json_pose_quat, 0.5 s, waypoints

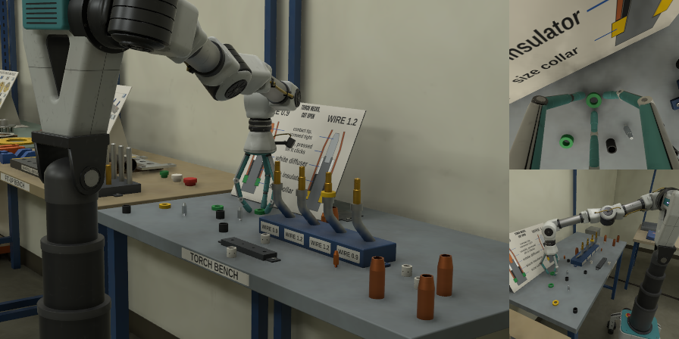R 662 131 16, 0 0 -100, -91 -42 0, 41, tips 0 -27 200, 23 13 199, -23 14 200. Base. Camera -884 -1366 482, 70 69 -17, 70 -71 1
{"arm": {"position": [0.662, 0.131, 0.016], "rotation": [0.001, 0.843, -0.538, 0.002], "gripper": 0.041, "thumb": [0.000, -0.027, 0.200], "index": [0.023, 0.013, 0.199], "middle": [-0.023, 0.014, 0.200]}, "base": [0.000, 0.000, 0.000]}

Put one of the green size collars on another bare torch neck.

{"arm": {"position": [0.662, 0.130, 0.014], "rotation": [0.000, 0.843, -0.538, 0.000], "gripper": 0.032, "thumb": [0.000, -0.021, 0.200], "index": [0.019, 0.011, 0.199], "middle": [-0.018, 0.011, 0.200]}}
